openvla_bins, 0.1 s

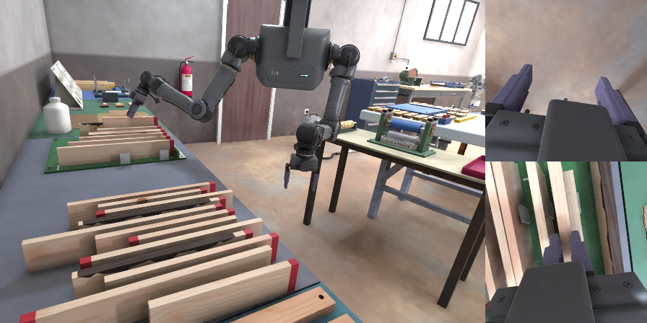R -591 -247 1507, -50 86 8, -47 -35 81, 17. L 220 94 1105, -7 93 35, -99 -9 4, 94. Base. Camera 489, 7 -93 -35

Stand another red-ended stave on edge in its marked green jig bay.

129 134 132 128 128 129 1 128 128 128 128 128 128 255 128 128 128
